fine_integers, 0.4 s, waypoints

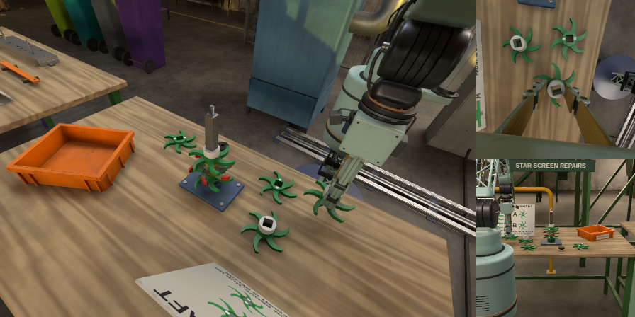R 647 -7 893, 0 -1 -100, -100 1 0, 46. Base. Camera 1098 -48 1320, -65 -36 -68, -54 84 8
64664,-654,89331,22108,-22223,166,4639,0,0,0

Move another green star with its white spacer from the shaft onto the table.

64347,570,82731,22347,-22128,62,2631,4,101,7
